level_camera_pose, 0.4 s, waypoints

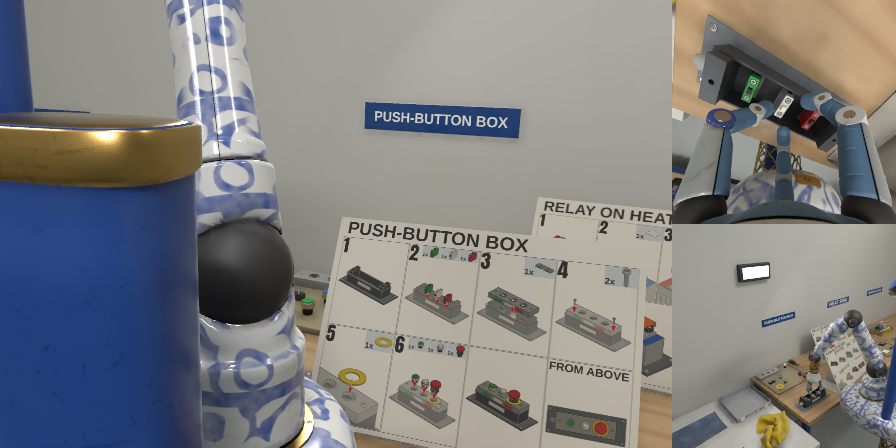R -151 401 924, 0 100 0, 90 0 -44, 37, tips 0 -22 147, 30 13 149, -22 12 148. Base. Camera 468, 1 23 97, 100 -3 0
R462600481500600500590500456037t500500500i500500500m500500500 B500500500

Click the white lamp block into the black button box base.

R462600481499600501590501456029i491498498m503499499
